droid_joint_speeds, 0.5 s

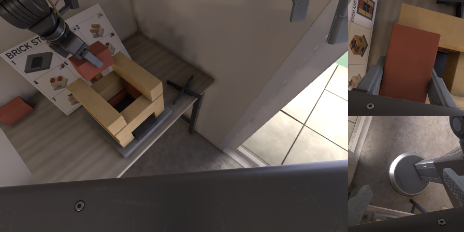R joints 165 8 -138 112 -73 81 -105, 321 -214 1246, -41 -21 -89, -90 25 35, 110. L joints 113 42 -111 111 -60 6 -66, 555 230 997, 24 -26 -93, -72 -69 0, 57. Torso joints 702. Base. Camera 116 -4 1379, 47 -4 -88, -8 -100 0

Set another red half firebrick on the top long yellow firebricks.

[0.00, 0.00, 0.00, 0.00, 0.00, 0.00, 0.00, 0.00, -0.09, 0.00, -0.02, 0.00, 0.05, -0.08, -0.03, 0.57, 0.000, 0.000, 0.000, 0.000]
